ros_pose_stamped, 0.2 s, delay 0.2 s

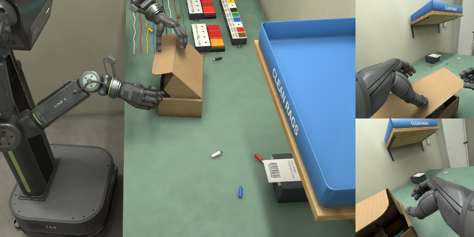R 504 -149 997, 74 53 -42, 63 -76 15, 27, tips 13 19 104, 18 59 105, 4 58 105, -11 54 102, -23 58 92. L 531 11 1052, 14 -60 -79, -95 14 -28, 65, tips 13 0 105, 18 -78 105, 3 -78 105, -11 -78 102, -23 -78 91. Base. Camera 652 -1052 1835, -6 69 -72, 100 9 0
right_pose: {position: {x: 0.5037, y: -0.1488, z: 0.9967}, orientation: {x: -0.778, y: -0.323, z: -0.526, w: 0.120}}
right_gripper: {position: 0.0271}
right_thumb: {thumb_x: 0.0127, thumb_y: 0.0187, thumb_z: 0.1043}
right_index: {index_x: 0.0179, index_y: 0.0590, index_z: 0.1054}
right_middle: {middle_x: 0.0038, middle_y: 0.0579, middle_z: 0.1054}
right_ring: {ring_x: -0.0110, ring_y: 0.0542, ring_z: 0.1018}
right_little: {little_x: -0.0230, little_y: 0.0583, little_z: 0.0916}
left_pose: {position: {x: 0.5307, y: 0.0111, z: 1.0515}, orientation: {x: 0.585, y: -0.742, z: 0.296, w: 0.140}}
left_gripper: {position: 0.0653}
left_thumb: {thumb_x: 0.0128, thumb_y: -0.0002, thumb_z: 0.1046}
left_index: {index_x: 0.0176, index_y: -0.0780, index_z: 0.1052}
left_middle: {middle_x: 0.0032, middle_y: -0.0782, middle_z: 0.1053}
left_ring: {ring_x: -0.0108, ring_y: -0.0782, ring_z: 0.1020}
left_little: {little_x: -0.0231, little_y: -0.0777, little_z: 0.0908}
base: {forward: 0.0000, left: 0.0000, turn_left: 0.000}

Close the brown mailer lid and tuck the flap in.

right_pose: {position: {x: 0.5559, y: -0.1745, z: 0.9957}, orientation: {x: -0.740, y: -0.541, z: -0.353, w: 0.188}}
right_gripper: {position: 0.0300}
right_thumb: {thumb_x: 0.0121, thumb_y: 0.0182, thumb_z: 0.1043}
right_index: {index_x: 0.0179, index_y: 0.0608, index_z: 0.1055}
right_middle: {middle_x: 0.0038, middle_y: 0.0602, middle_z: 0.1056}
right_ring: {ring_x: -0.0109, ring_y: 0.0609, ring_z: 0.1018}
right_little: {little_x: -0.0230, little_y: 0.0622, little_z: 0.0916}
left_pose: {position: {x: 0.5323, y: 0.0101, z: 1.0502}, orientation: {x: 0.585, y: -0.742, z: 0.296, w: 0.140}}
left_thumb: {thumb_x: 0.0118, thumb_y: 0.0001, thumb_z: 0.1046}
left_index: {index_x: 0.0175, index_y: -0.0782, index_z: 0.1052}
left_middle: {middle_x: 0.0032, middle_y: -0.0778, middle_z: 0.1047}
left_ring: {ring_x: -0.0108, ring_y: -0.0784, ring_z: 0.1020}
left_little: {little_x: -0.0230, little_y: -0.0786, little_z: 0.0906}
base: {forward: 0.0000, left: 0.0001, turn_left: 0.000}
